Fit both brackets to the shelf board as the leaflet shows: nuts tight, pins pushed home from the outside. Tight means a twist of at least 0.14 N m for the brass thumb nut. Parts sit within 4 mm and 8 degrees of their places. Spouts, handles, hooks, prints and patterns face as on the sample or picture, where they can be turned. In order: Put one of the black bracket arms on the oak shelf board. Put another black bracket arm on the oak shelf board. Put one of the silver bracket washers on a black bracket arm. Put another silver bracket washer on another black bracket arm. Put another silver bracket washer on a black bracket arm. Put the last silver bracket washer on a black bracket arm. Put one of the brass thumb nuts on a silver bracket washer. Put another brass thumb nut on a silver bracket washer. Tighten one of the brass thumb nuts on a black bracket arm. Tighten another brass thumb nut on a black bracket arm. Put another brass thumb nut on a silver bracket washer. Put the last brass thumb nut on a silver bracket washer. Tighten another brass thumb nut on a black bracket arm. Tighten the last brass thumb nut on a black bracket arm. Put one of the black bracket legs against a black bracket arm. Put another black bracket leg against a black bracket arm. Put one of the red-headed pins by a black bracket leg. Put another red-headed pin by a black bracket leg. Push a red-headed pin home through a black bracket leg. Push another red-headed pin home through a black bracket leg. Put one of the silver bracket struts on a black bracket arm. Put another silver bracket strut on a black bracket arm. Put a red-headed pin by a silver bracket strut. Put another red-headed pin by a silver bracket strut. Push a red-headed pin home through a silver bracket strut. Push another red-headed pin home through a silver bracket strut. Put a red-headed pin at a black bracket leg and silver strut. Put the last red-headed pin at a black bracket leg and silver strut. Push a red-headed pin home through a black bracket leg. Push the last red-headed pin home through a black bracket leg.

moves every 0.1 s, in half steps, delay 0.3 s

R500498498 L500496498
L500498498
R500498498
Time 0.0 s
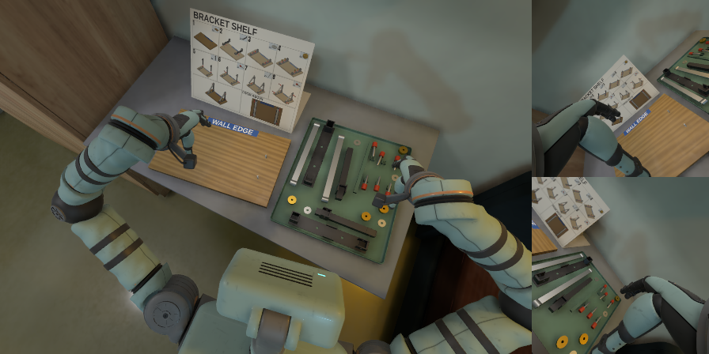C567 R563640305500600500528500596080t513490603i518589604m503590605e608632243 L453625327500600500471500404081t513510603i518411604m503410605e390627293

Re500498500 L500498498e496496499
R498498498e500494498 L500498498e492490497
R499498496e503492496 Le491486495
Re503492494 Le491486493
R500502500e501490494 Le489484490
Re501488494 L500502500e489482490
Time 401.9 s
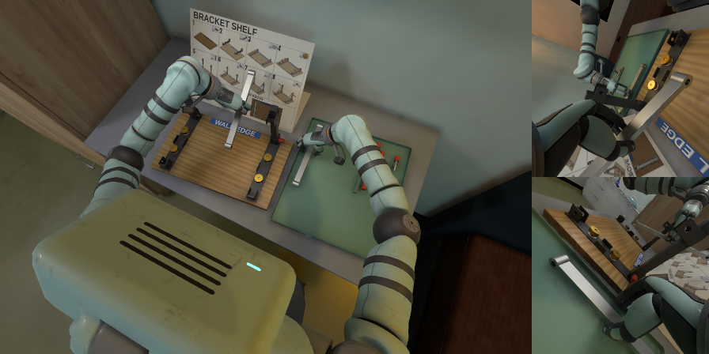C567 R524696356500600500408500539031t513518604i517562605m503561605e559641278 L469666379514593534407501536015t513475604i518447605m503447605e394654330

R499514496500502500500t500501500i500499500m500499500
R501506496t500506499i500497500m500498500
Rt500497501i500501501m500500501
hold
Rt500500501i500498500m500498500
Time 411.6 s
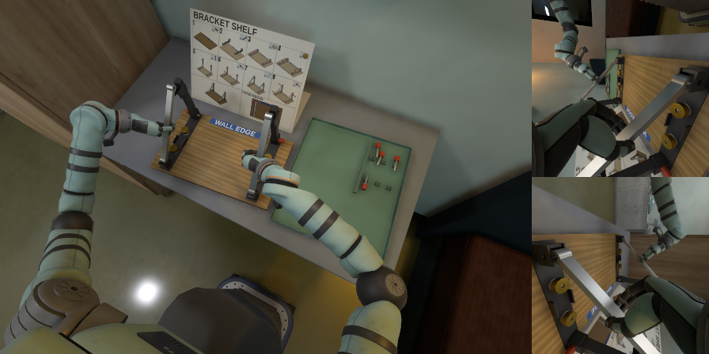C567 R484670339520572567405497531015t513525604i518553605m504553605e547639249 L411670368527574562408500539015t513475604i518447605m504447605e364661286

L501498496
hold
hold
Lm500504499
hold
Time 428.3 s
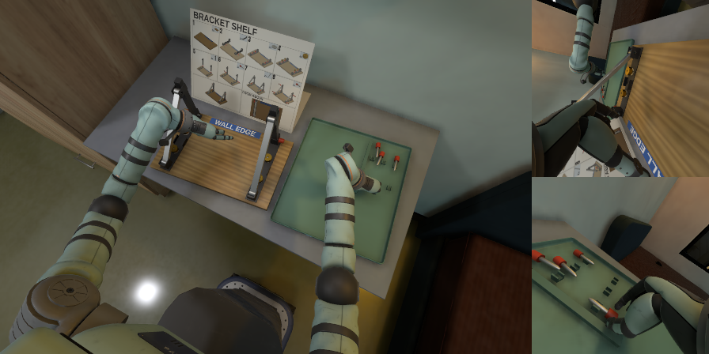C567 R566698325510597522592500460008t512525604i513555606m505537562e528653250 L449678366520586547407501538061t512510603i513411604m505464563e385662297

Rt500508498i501491498m500500498
Rt501513496i502488496m500500497
Rt501512496i502489496
Rt501505499i501496499m500500497
Rt500501500i500499500m500500497
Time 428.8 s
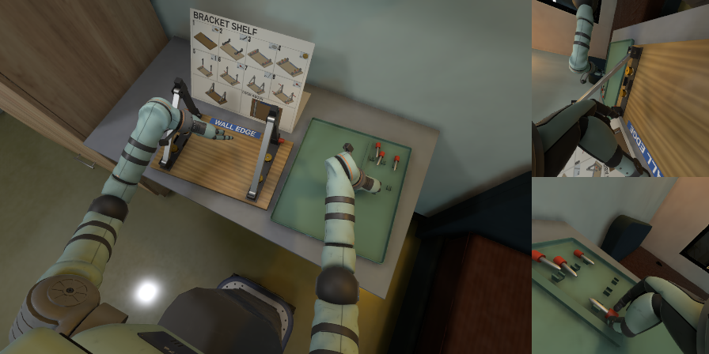C567 R566698325510597522592500460001t513529603i513549604m505537562e528653250 L449679366520586547407501538061t512510603i513411604m505464563e385662297

hold
R499500496t500502500i500498500
R499500494i500498499
R498500490i500497499
R494500485t500503499m500500499
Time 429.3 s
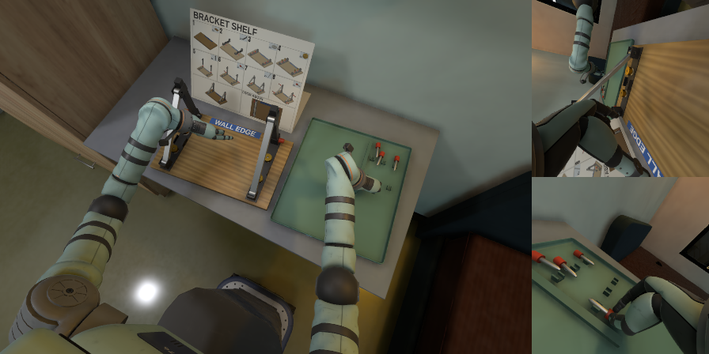C567 R566698325510597522592500460000t513532603i514547604m505537557e528653250 L449679366520586547407501538061t512510603i513411604m505464563e385662297

R493500481t499502500i500498500m500500498
R491500476t499501500i500499500
R491500476t499499500i500501500m499500500
R491500476t499499500m500500501
R491500478t499499500i500502500m500500502
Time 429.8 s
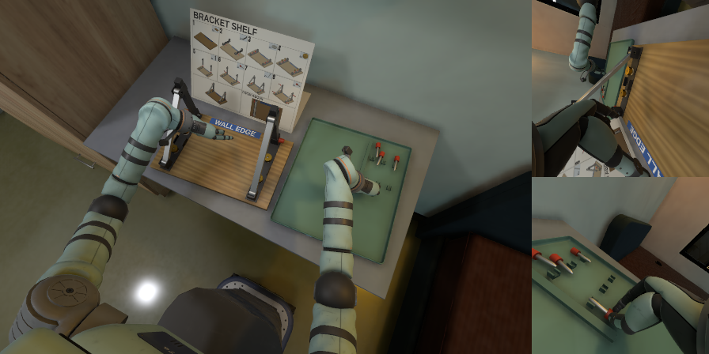C567 R565698322510597523592500460000t514532603i514546604m506537556e528657248 L449679366520586547407501538061t512510603i513411604m505464563e385662297

R491500478t499498501m500500503
R493500481t499499501m500500502
R496498487t500499500i500500501m500500499
Ri500499500
Ri500501500
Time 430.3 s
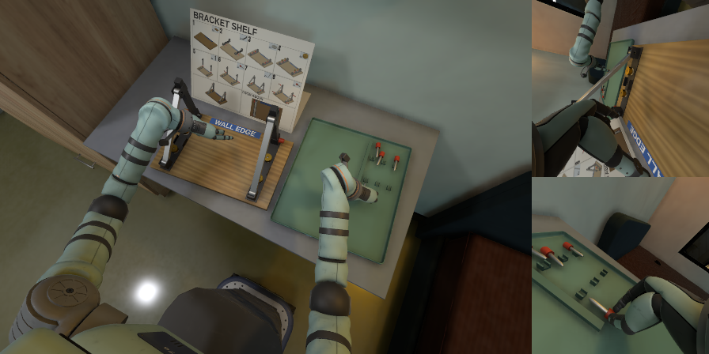C567 R562698317510597523592500460000t513531604i514548604m505537558e525664243 L449679366520586547407501538061t512510603i513411604m505464563e385662297

Rt500498500i500502500
Rt500497500i500503500
Rt500492500i499507500m500500501
Rt500491501i499510501m500499503
Rt499493501i499508501
Rm500499503
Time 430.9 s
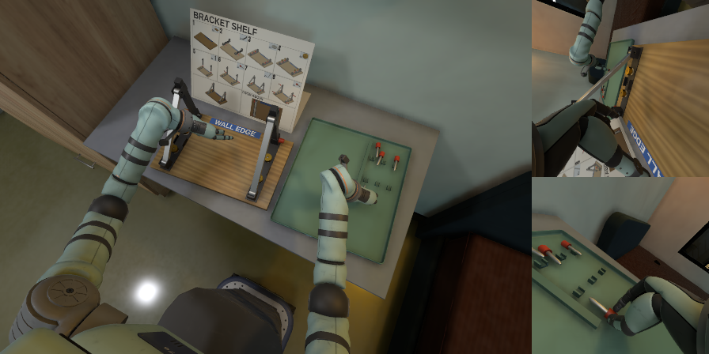C567 R562698316510597522592500460001t513529604i514549604m505537557e525665242 L449679366520586547407501538061t512510603i513411604m505464563e385662297

R501496496m500500502
R501488496t500499500m500500502
R501480496
R500484498m500501501
hold
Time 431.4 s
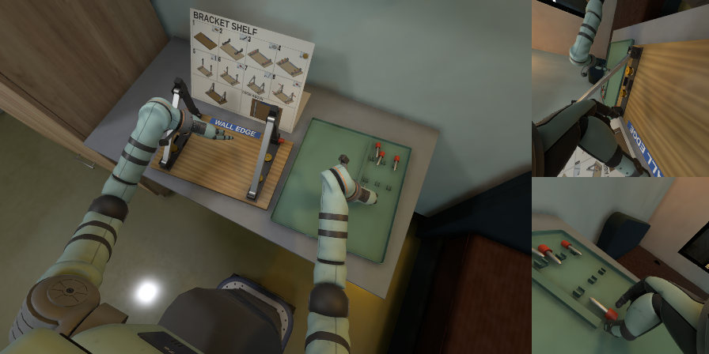C567 R562698316510597522592500460013t513521604i513558605m505536560e525665242 L449679366520586547407501538061t512510603i513411604m505464563e385662297

hold
hold
hold
R500506498496506501500t500499500i500501500
R500514500491512505500
R500516500493510503500
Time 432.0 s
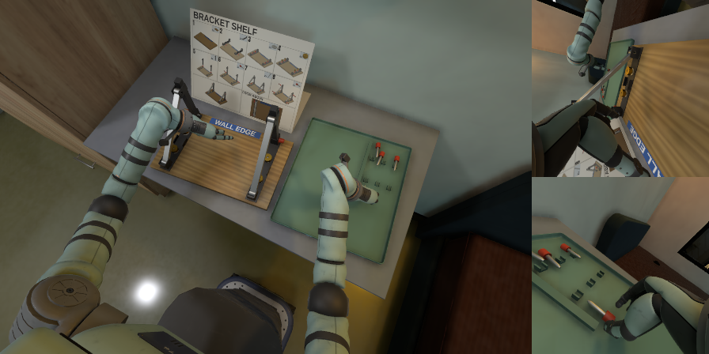C567 R562695316510597522592500460014t513520604i513558605m505537562e524665242 L449679366520586547407501538061t512510603i513411604m505464563e385662297

R500512498
R501506496
hold
hold
Rt500503500i500497500
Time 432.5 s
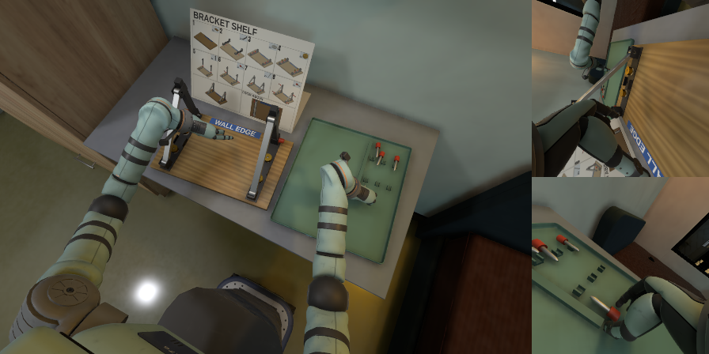C567 R562699316509598517589500454016t513520604i513559605m505537562e524661245 L449679366520586547407501538061t512510603i513411604m505464563e385662297

Rt500505500i500495500
hold
R501498496t500504500i500495500
Rt500504500i500495500
Rt500504500i500495500
Rt500504500i500495500
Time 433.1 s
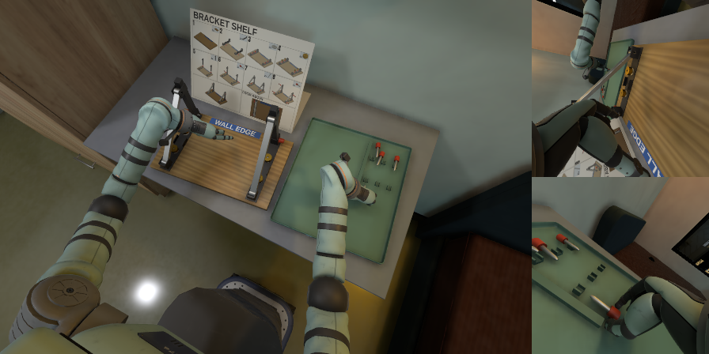C567 R562700316509598517589500454010t513523604i513556605m505537562e524661245 L449679366520586547407501538061t512510603i513411604m505464563e385662297

Rt500502499i500497499
Rt500507498i501492497m500500499
Rt501512496i502488495m500500497
Rt501513495i502487495
Rt501514496m500500497
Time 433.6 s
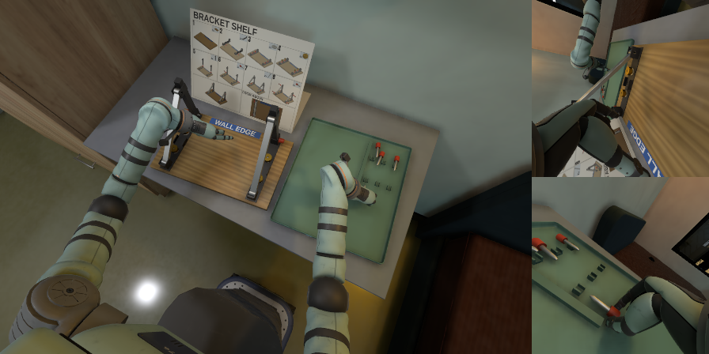C567 R562700316509598518589500454005t513526605i513551606m505537562e524661245 L449679366520586547407501538061t512510603i513411604m505464563e385662297

Rm500500497
hold
Rm500500497
R500494498 L500490498t500493501i499503501
R501486496 L501464496t500488501i499508501
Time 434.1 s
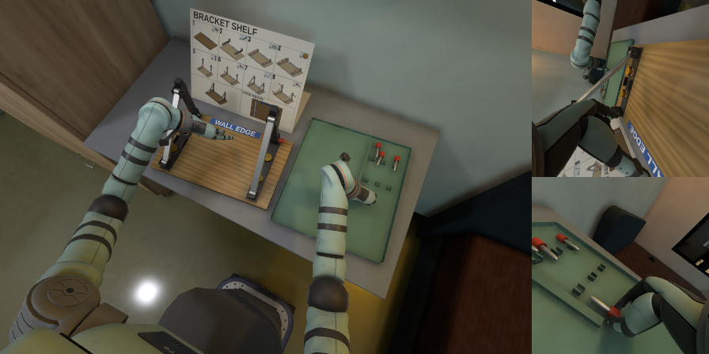C567 R562700316509598518589500454004t513527604i513550605m506537558e524661245 L449679366520586547407501538061t512510603i513411604m505464563e385662297

R499478496m500500498e508494503 L501434496t500485501i499511502
R499470496e512492504 L500408498t500488500i500512500
R499468496500498500500e507492505 L505396497t500488500i500512500
R492470497500494500500t502514495i502488496m500501498e504498503 L521402493t500487500i500511500
R486472496500492500500e500504498 L544418489500500502500t500492500i500512500
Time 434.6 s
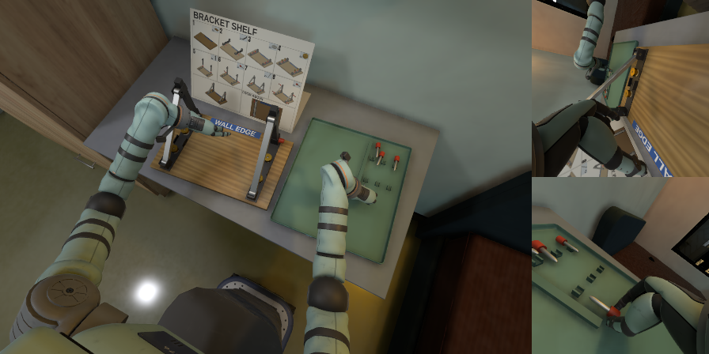C567 R562698316509598518589500454004t513527604i513550605m506537555e524661245 L449671366520586547407501538046t513500605i512419605m505464563e384659299

R481478495500488500500e499510494 L573450483498498502500i500512500
R475482494500484500500e498512490 L596480478t500498500i500505500
R473486494500484500500e500512488 L605494476498500502500t500498500i500505500
R472486496500484498500 L605496474496500501500t500497500
R473486494500484498500 L605496474t500499500i500501500
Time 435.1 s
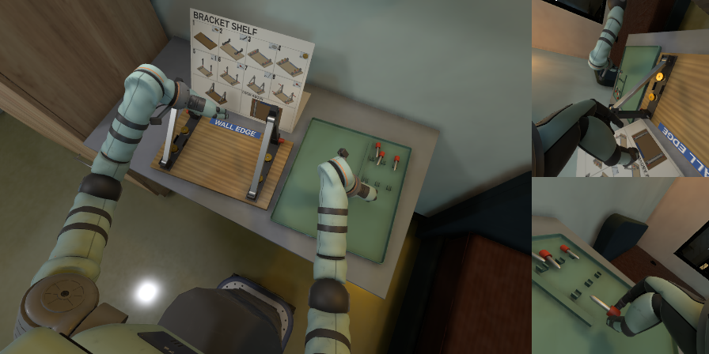C567 R559691316508598518592500460004t513528604i513551605m506538553e525663244 L459650364519586547407500537023t513485605i513436605m505464563e388647308

R473486494502484500500 L605496474498500500500t500496499i500506499m500500499e587492503
R473486494500482500500 L605496474498498502500t500498500i500501500m500499500e589488498
R475486494500482500500e505506493 L607496474498498502500t500496499i500504499
R474486496500484500500e507506493 L605496476498500502500t500499500i500498500
R474488496500486500500e503506494 L603502475
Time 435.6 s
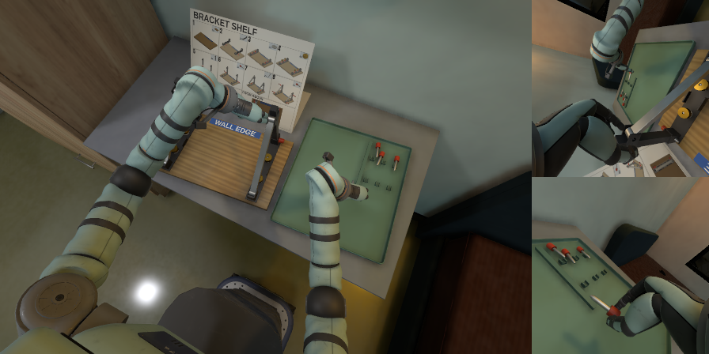C567 R551687315506598520597499475004t513528604i513551605m506538552e523667240 L487650359518588544407500537018t513482604i513441605m505464562e409644311

R479488495500488500500t501512496i502486495e503504494 L588524479498500500500
R481488495500488500500e505500495 L567550484m500501500
R484490496500492500500e505500497 L536572489
R488494498500494500500 L509584493
R492496499 L496572497500498500500
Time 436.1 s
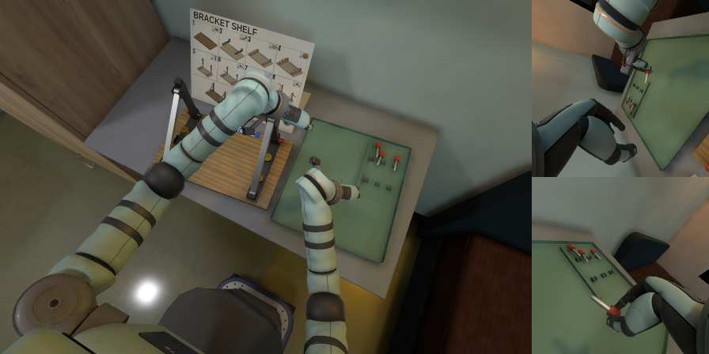C567 R544685314504598521599498489004t513528604i513551605m506538552e523670238 L515652353515590541407499536016t513480604i513441605m505463563e432638308

R496494499500498500500 L496548499
R498496498 L498524498
L499508496
L499500496
L498498498
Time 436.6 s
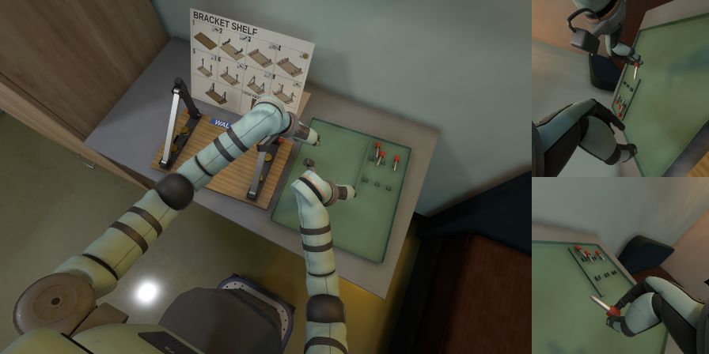C567 R541684314503598521600498495004t513528604i513550605m506538552e523670237 L520670352515590541406500535015t513480604i513441605m505464563e434646304

R498496498
hold
hold
hold
hold
R498496498 L496496497
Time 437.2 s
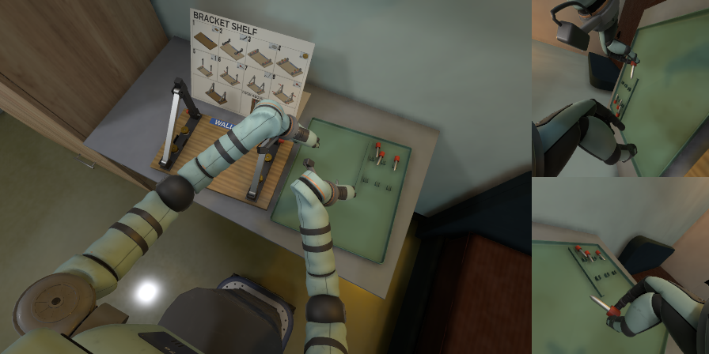C567 R541684314503598521600498495004t513528604i513550605m506538552e523670237 L520672352515590541406500535015t513480604i513441605m505464563e434647304

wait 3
B501498500
B504490500
R500498498 B509480500
B515469499
L511500496 B519460499
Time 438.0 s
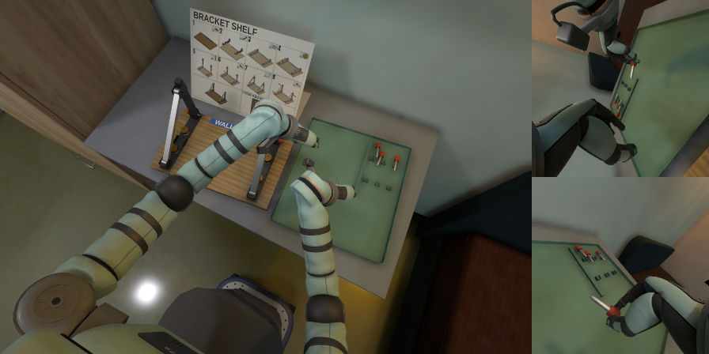C567 R541683314503598521600498495004t513528604i513550605m506538552e523670237 L520672352515590541406500535015t513480604i513441605m505464563e434647304

B522453499
B525447499
B527443498
B527442498
B527442498
